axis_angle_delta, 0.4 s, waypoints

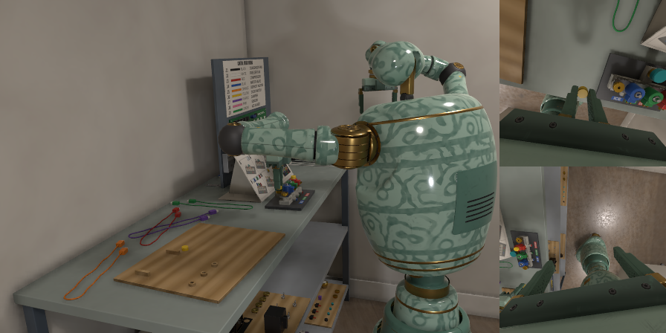R 408 -236 332, 0 0 -100, -57 -82 0, 110. L 455 207 116, -1 0 -100, 61 -80 -1, 19. Base. Camera -746 1047 537, 83 -50 -23, -53 -85 -6

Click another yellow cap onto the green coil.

right position: 0.0 0.0 0.0; rotation: 0.90 0.43 0.02 0.1
left position: 7.6 -9.0 1.3; rotation: -0.58 -0.81 0.05 0.9; gripper: 0.0
base: 0.0 0.0 0.0
